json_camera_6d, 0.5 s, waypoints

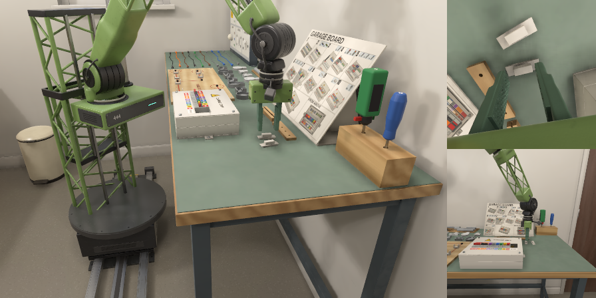R 128 -56 891, 0 90 44, -99 5 -9, 37. Base. Camera 377, 0 -90 -45
{"arm": {"position": [0.128, -0.056, 0.891], "rotation": [0.102, 0.442, -0.891, -0.995, 0.048, -0.090], "gripper": 0.037}, "base": [0.000, 0.000, 0.000]}

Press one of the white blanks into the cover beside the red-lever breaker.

{"arm": {"position": [0.128, -0.034, 0.902], "rotation": [0.117, 0.440, -0.890, -0.993, 0.048, -0.107], "gripper": 0.037}, "base": [0.000, 0.000, 0.000]}
